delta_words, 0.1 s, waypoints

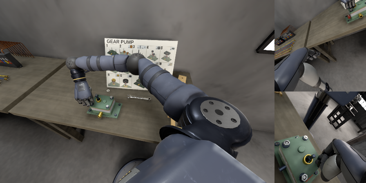R -260 458 325, 1 100 0, 33 0 -95, 0, tips 21 44 80, 19 39 121, 6 43 74, -10 40 66, -22 38 59. L -531 324 -85, 0 100 0, 21 0 -98, 96, tips 15 12 123, 21 -106 124, 4 -106 125, -13 -107 122, -28 -104 102. Base. Head -42 48. Camera 1418, 0 74 67, 100 0 0

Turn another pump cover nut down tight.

R left 22 up 1 near 13 tipaway 0t500500500i499508504m500500500r500500500l500500500 L left 1 near 2 tipaway 0 B500500497 E504501
